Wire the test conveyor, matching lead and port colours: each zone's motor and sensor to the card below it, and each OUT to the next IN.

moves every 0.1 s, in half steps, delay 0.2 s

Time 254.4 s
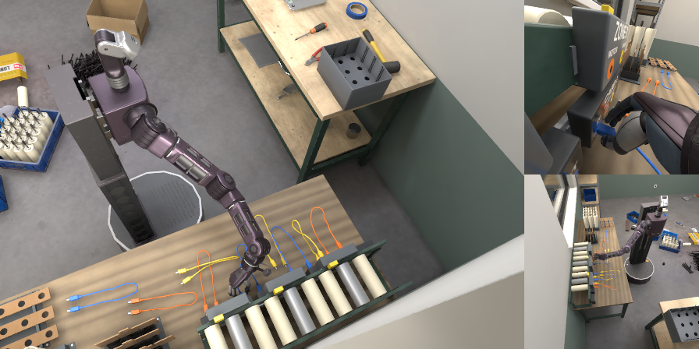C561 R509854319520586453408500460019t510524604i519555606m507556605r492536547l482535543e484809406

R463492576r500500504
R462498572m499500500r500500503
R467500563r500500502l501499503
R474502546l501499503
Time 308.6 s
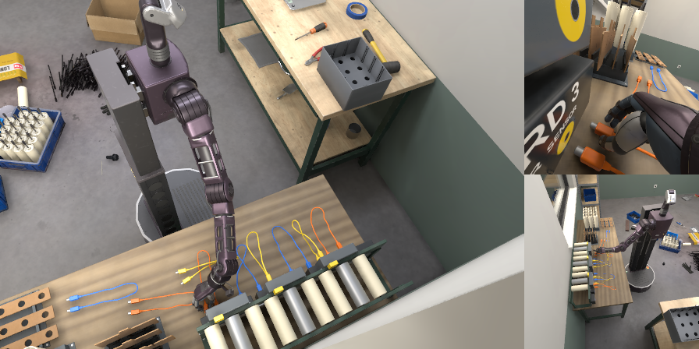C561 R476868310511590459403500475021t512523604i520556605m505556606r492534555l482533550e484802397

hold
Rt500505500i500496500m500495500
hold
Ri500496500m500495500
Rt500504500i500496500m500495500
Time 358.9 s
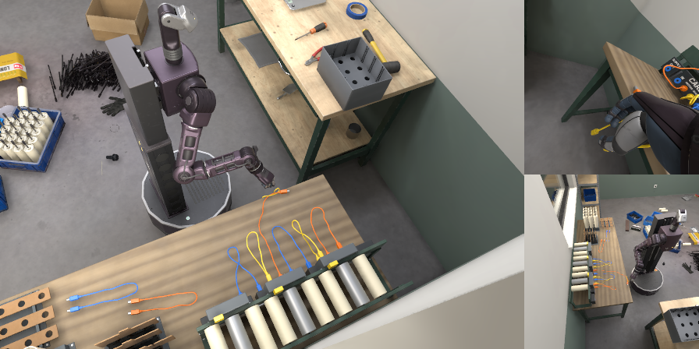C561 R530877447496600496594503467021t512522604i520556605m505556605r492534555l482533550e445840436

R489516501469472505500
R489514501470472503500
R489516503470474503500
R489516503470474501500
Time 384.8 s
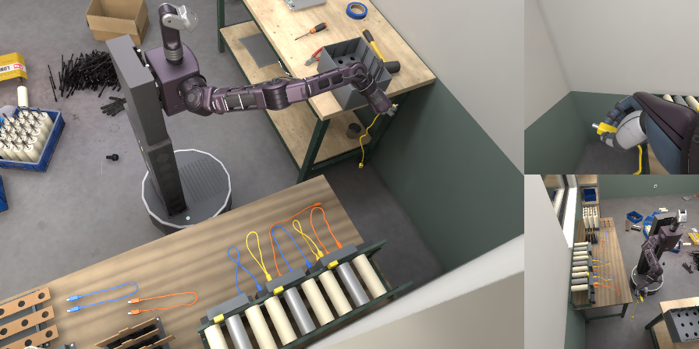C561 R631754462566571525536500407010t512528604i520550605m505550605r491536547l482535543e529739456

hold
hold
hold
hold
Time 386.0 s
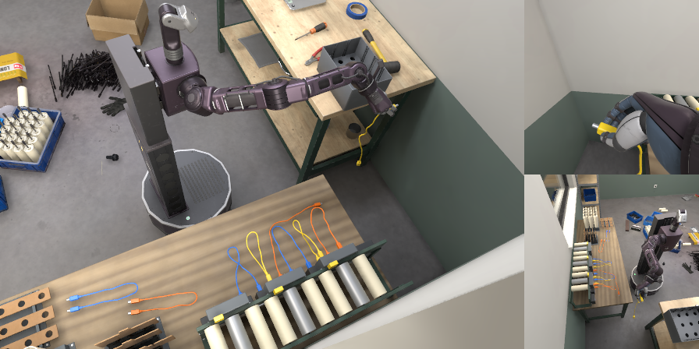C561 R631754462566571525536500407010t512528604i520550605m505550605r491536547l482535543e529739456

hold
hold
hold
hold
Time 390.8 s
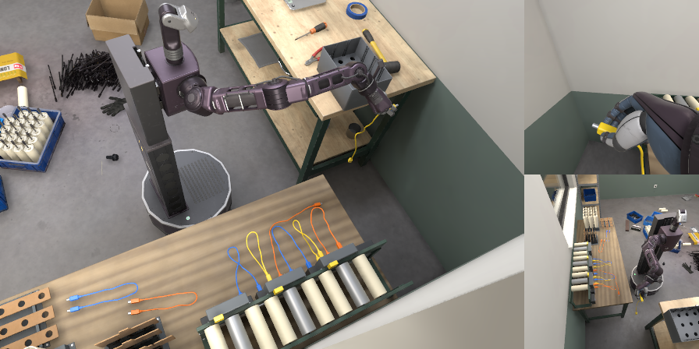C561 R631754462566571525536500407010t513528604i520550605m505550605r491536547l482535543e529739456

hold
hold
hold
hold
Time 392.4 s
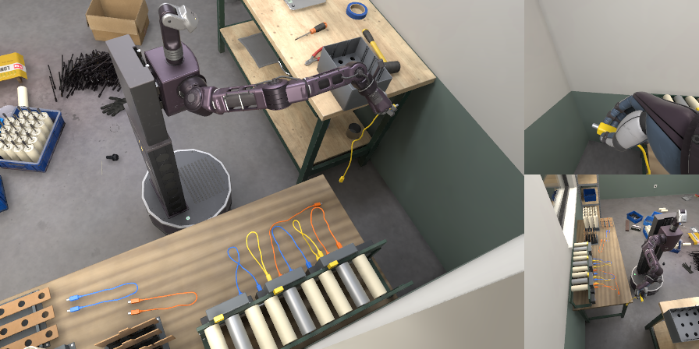C561 R631754462566571525536500407010t512528605i520550605m505550605r491536547l482535543e529739456

hold
hold
hold
hold
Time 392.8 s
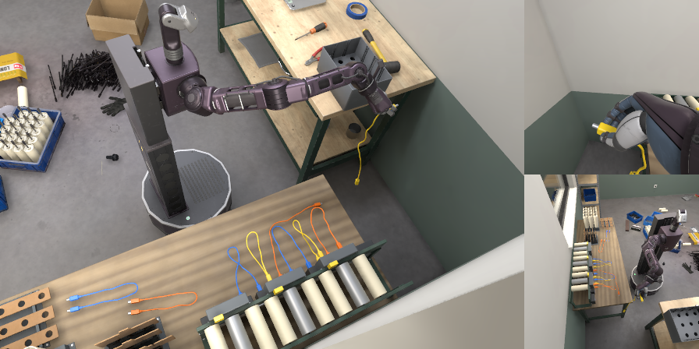C561 R631754462566571525536500407010t512528605i520550605m505550605r491536547l482535543e529739456

hold
R496492501
R496482501e500486500
R496468501e500470500
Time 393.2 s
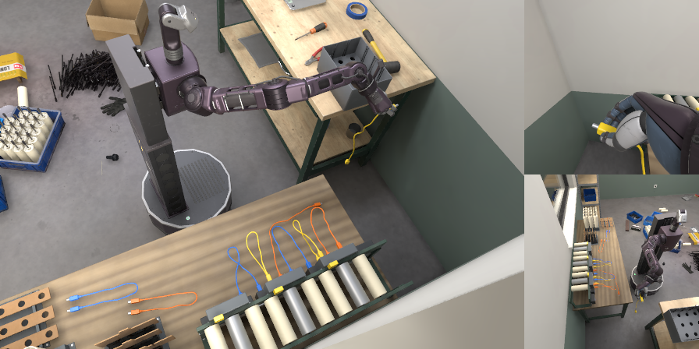C561 R631754462566571525536500407010t512528605i520550605m505550605r491536547l482535543e529739456

R496454501e501460503
R496448501e502460507
R497452501e503462505
R497456501e502462501
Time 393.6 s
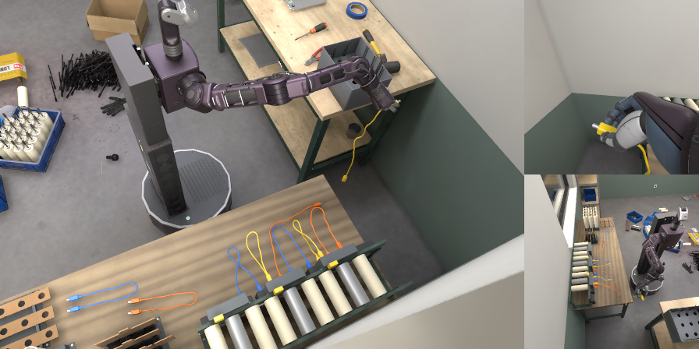C561 R631747462566571525536500407010t512528605i520550605m505550605r491536547l482535543e529734456

R497458501e503460499
R496456501e501458498
R496454501e500458500
R496456501e501458498
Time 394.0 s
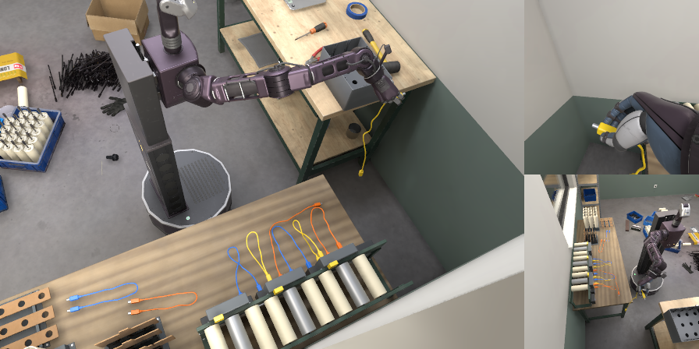C561 R631738462566571525536500407010t512528605i520550605m505550605r491536547l482535543e529725457

R496454501e500458500
R496458501e501460498
R496456501e502460501
R496458501e503460499
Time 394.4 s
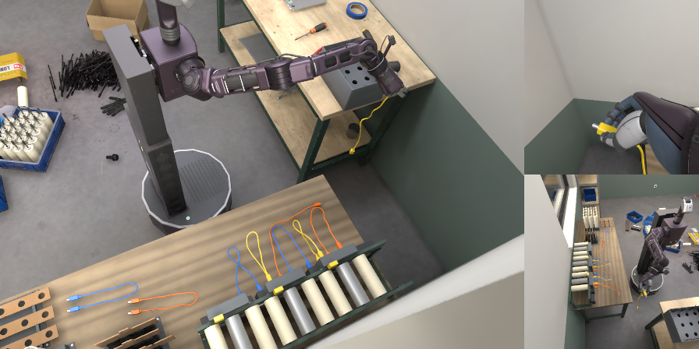C561 R631728462566571525536500407010t512528605i520550605m505550605r491536547l482535543e529714457

R496458501e503460499
R496458501e502460501
R496460501e503462499
R497470501e502464494
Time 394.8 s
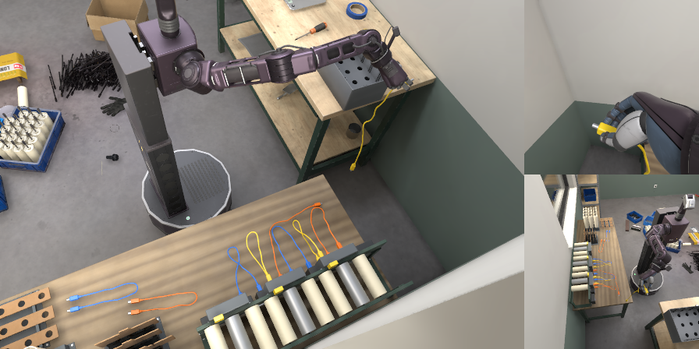C561 R631721462566571525536500407010t512528605i520550605m505550605r491536547l482535543e529708457

hold
R496496501
hold
hold
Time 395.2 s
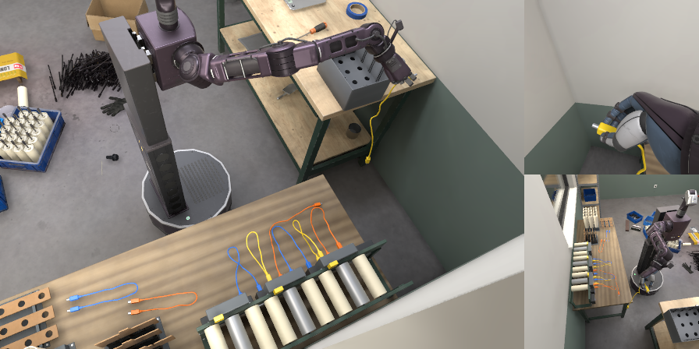C561 R631717462566571525536500407010t512528605i520550605m505550605r491536547l482535543e529701456

hold
hold
hold
hold
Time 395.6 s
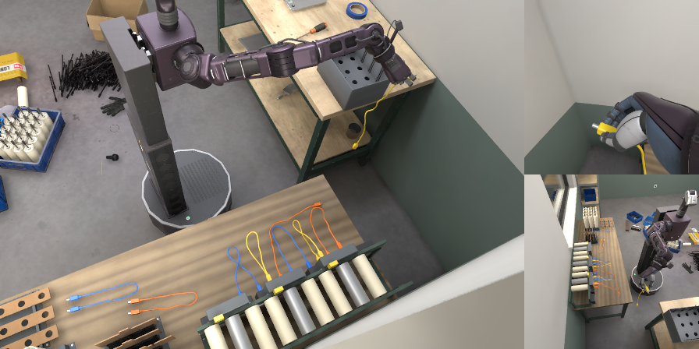C561 R631717462566571525536500407010t512528605i520550605m505550605r491536547l482535543e529701456

hold
hold
hold
hold
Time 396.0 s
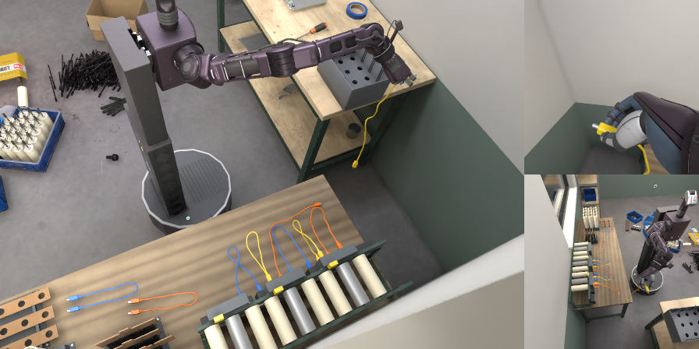C561 R631717462566571525536500407010t512528605i520550605m505550605r491536547l482535543e529701456

hold
hold
hold
hold
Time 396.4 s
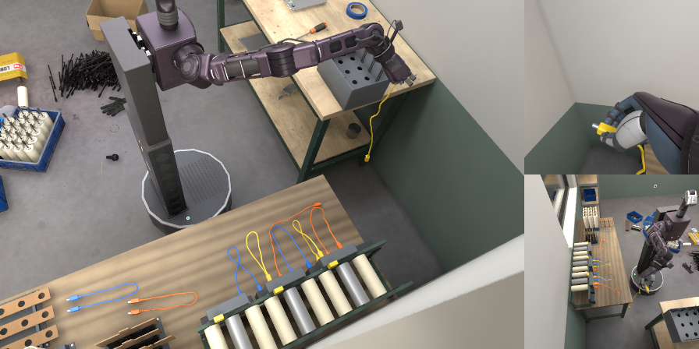C561 R631717462566571525536500407010t512528605i520550605m505550605r491536547l482535543e529701456

hold
hold
hold
Rt504521492i498490496
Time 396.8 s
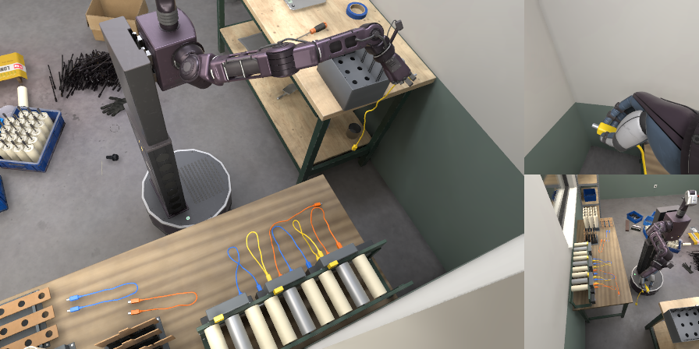C561 R631717462566571525536500407010t512528605i520550605m505550605r491536547l482535543e529701456

hold
hold
hold
hold
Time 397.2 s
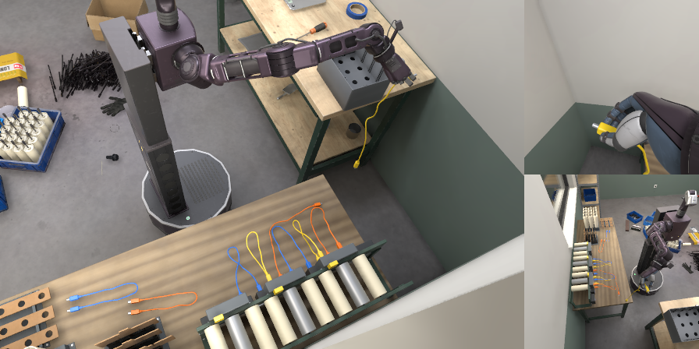C561 R631717462566571525536500407010t513528605i519550605m505550605r491536547l482535543e529701456

hold
hold
hold
hold
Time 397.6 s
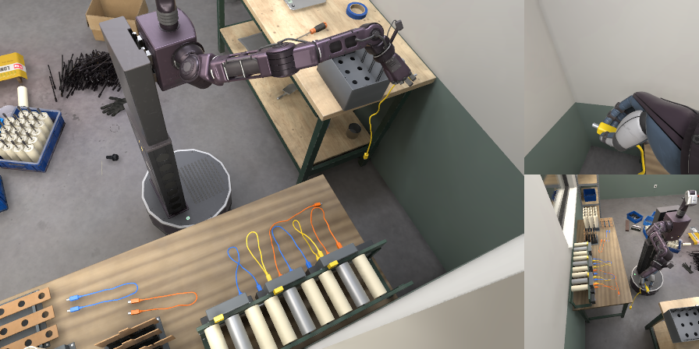C561 R631717462566571525536500407010t513528605i519550605m505550605r491536547l482535543e529701456

hold
hold
hold
hold
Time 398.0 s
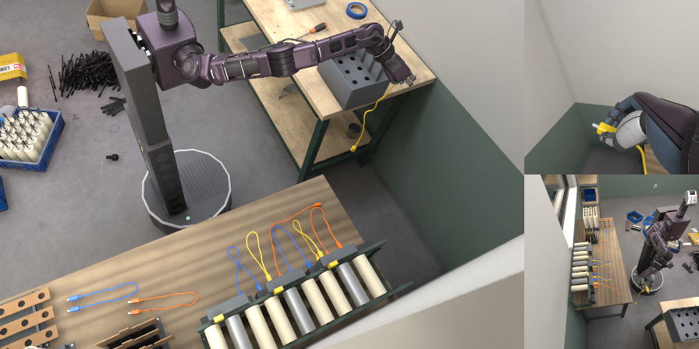C561 R631717462566571525536500407010t513528605i519550605m505550605r491536547l482535543e529701456

hold
hold
Rt502521492
hold
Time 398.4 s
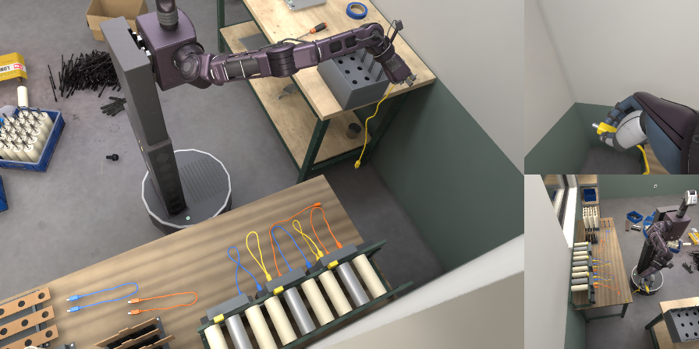C561 R631717462566571525536500407010t513528605i519550605m505550605r491536547l482535543e529701456

hold
hold
hold
hold
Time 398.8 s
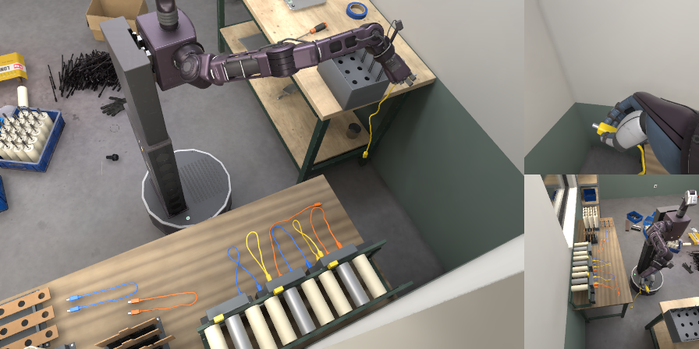C561 R631717462566571525536500407010t512528605i519550605m505550605r491536547l482535543e529701456

hold
hold
hold
hold
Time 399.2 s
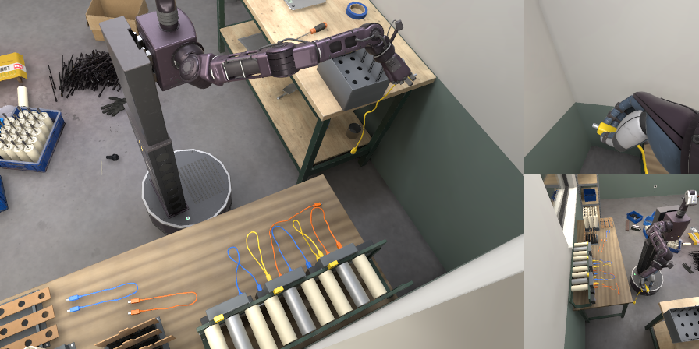C561 R631717462566571525536500407010t512528605i519550605m505550605r491536547l482535543e529701456

hold
hold
hold
hold
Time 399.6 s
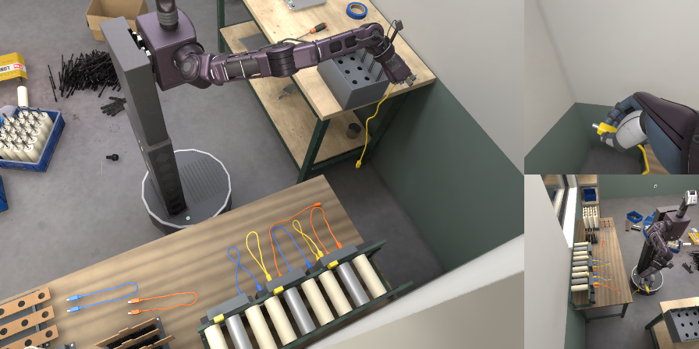C561 R631717462566571525536500407010t512528605i519550605m505550605r491536547l482535543e529701456

hold
hold
hold
hold
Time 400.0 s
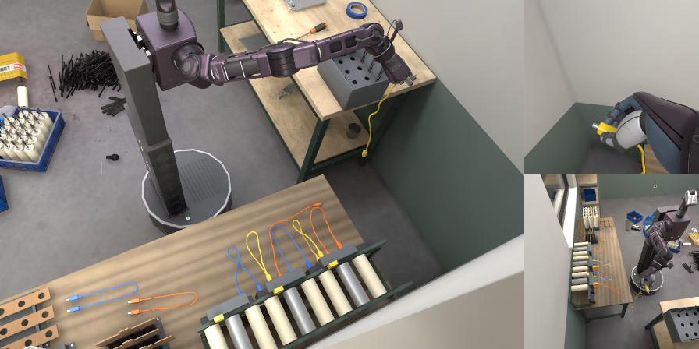C561 R631717462566571525536500407010t512528605i519550605m505550605r491536547l482535543e529701456

B497497500
B489489500
B478477500
B468467500
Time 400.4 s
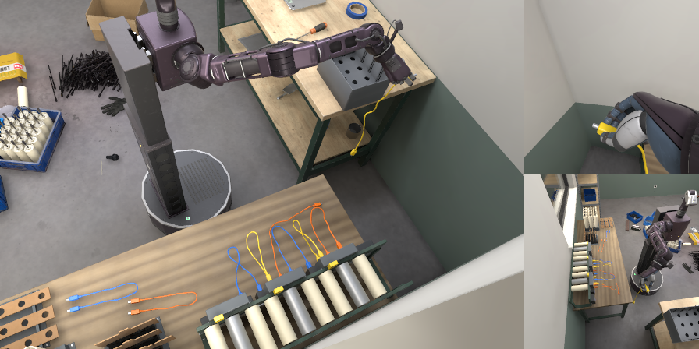C561 R631717462566571525536500407010t512528605i519550605m505550605r491536547l482535543e529701456

B461461500
B459459500
B463462500
B471470500
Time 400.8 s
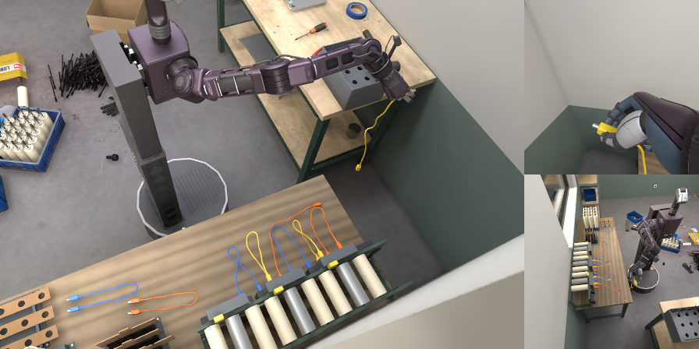C561 R626716441566571525536500407010t512528605i519550605m505550605r491536547l482535543e524701439

B482482500
hold
hold
hold
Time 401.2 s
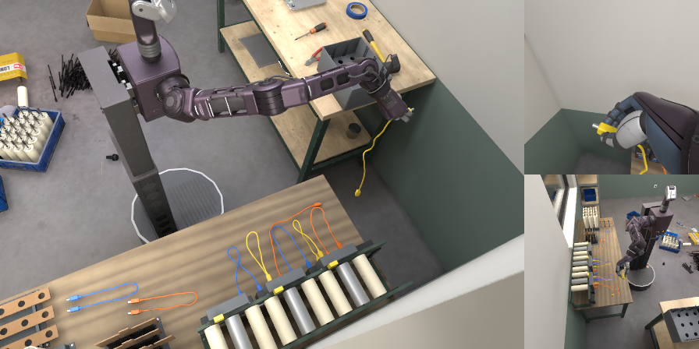C561 R622716426566571526536500407010t512528605i519550605m505550605r491536547l482535543e520701422

hold
hold
hold
hold
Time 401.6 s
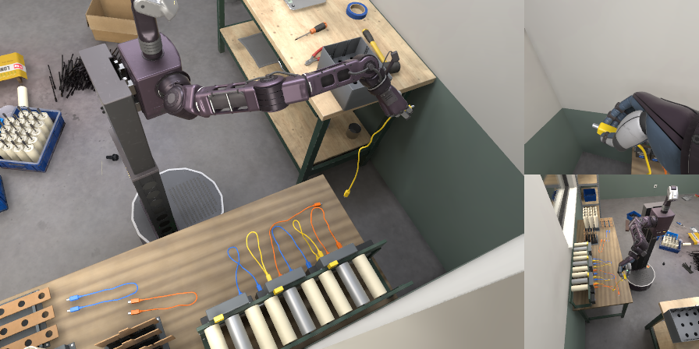C561 R623716429566571525536500407010t512528605i519550605m505550605r491536547l482535543e520701422

hold
hold
R496498501
hold
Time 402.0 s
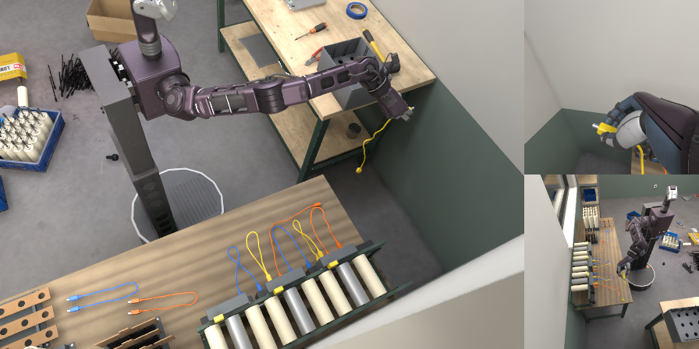C561 R623716428566571525536500407010t512528605i519550605m505550605r491536547l482535543e520701422

hold
hold
hold
hold
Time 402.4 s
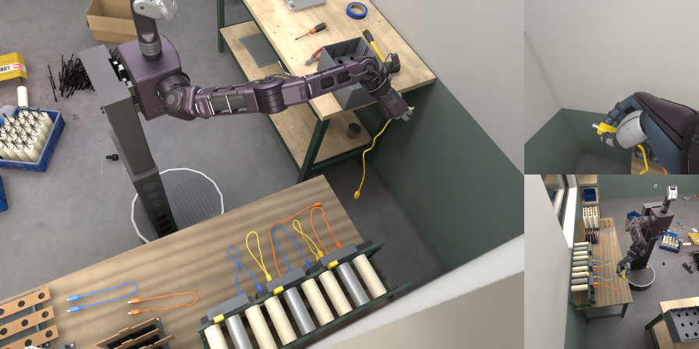C561 R622717427566571525536500407010t512528605i519550605m505550605r491536547l482535543e520701422

hold
hold
hold
hold
